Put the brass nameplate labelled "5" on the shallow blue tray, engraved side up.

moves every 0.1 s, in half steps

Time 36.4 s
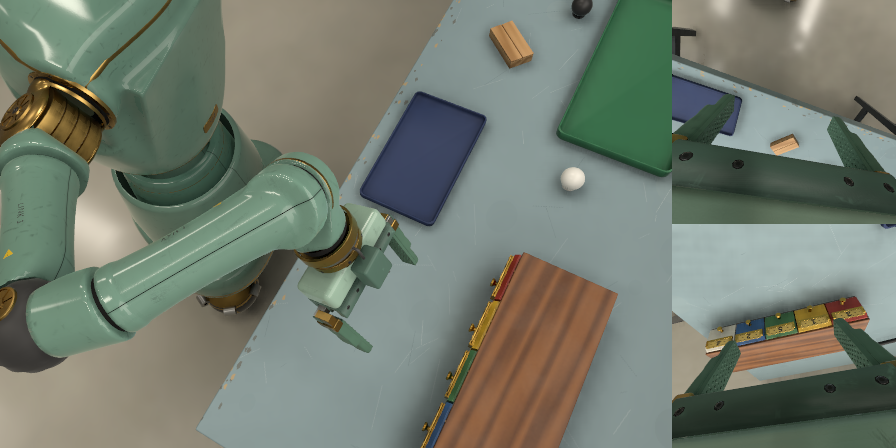C565 R505668298541589478548499588110e416632285 L508658430501600500536500593110e494615502

R519514456
R505504485
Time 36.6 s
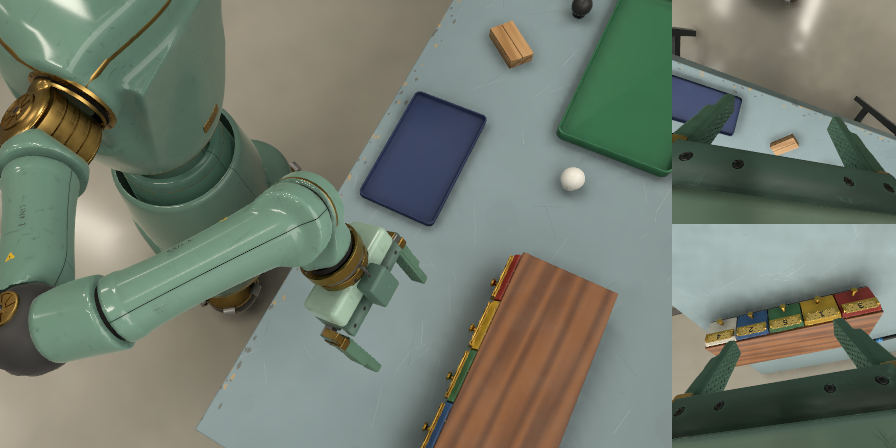C565 R507669294543587476548500588110e415633284 L508659431501600500536500593110e494615502

hold
R499498502498500499500
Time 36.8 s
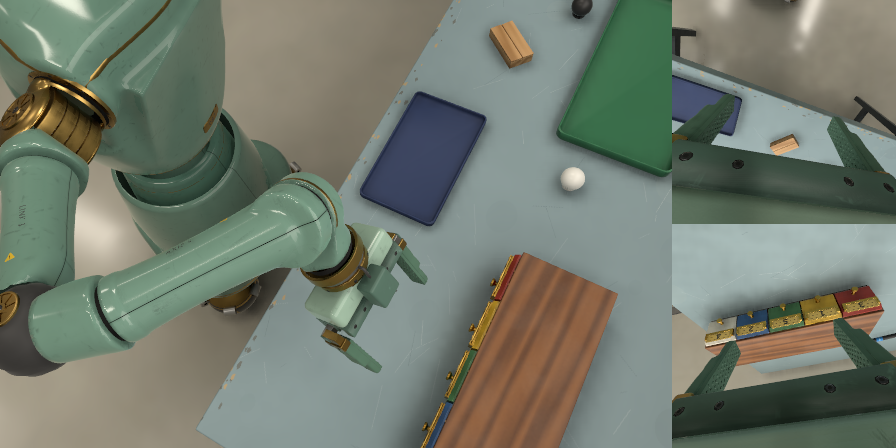C565 R507670294544587476548500588110e415634284 L508659431501600500536500593110e494615502

R497498501498500499460
R501502498499500497460
